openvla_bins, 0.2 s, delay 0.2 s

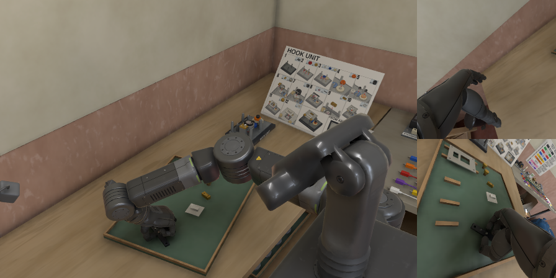R -138 275 1112, 1 84 55, 82 -32 47, 9, tips 17 30 107, 18 65 108, 7 43 74, -10 41 66, -21 39 59. L -392 221 619, 1 83 55, 78 34 -53, 96, tips 15 12 123, 21 -106 124, 4 -106 125, -13 -107 122, -28 -104 102. Base. Camera 845, -1 -84 -55

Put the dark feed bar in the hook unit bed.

128 128 128 128 128 128 2 128 126 128 129 125 128 128 128 128 128 128 128 128 128 128 128 128 128 128 128 128 255 128 128 128 128 128 128 128 128 128 128 128 128 128 128 128 128 128 128
